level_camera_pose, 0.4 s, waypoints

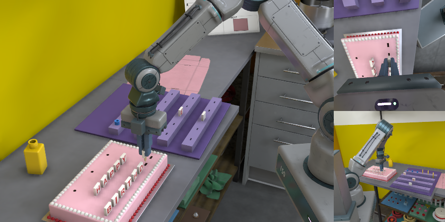R -58 706 1000, 1 100 0, 92 -1 -39, 7. Base. Camera 804, 0 50 86, 100 0 0
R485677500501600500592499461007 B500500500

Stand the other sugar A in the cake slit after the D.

R486683500500600500592500461004
